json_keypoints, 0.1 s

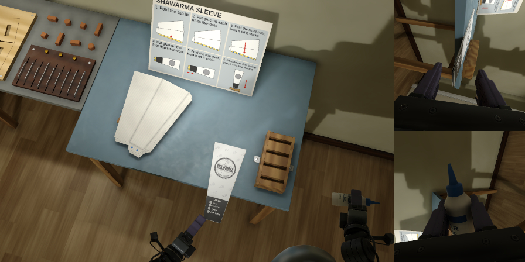R 410 -405 915, 78 -32 -54, -61 -14 -78, 39. L 367 85 798, 75 -63 -20, 12 -17 98, 60. Base. Camera 213 92 2091, 35 -1 -94, -3 -100 0
{"right": {"points": [317.2, -366.6, 980.4, 428.1, -401.0, 938.2, 392.4, -409.0, 892.0]}, "left": {"points": [276.7, 160.0, 821.9, 371.8, 77.8, 837.1, 362.1, 91.3, 758.7]}, "base": [0.0, 0.0, 0.000]}

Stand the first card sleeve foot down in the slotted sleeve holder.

{"right": {"points": [316.3, -367.0, 980.9, 415.8, -404.0, 923.8, 403.0, -406.9, 907.3]}, "left": {"points": [310.1, 186.9, 838.1, 383.3, 83.8, 841.8, 373.1, 104.9, 765.2]}, "base": [0.0, -0.1, 0.000]}
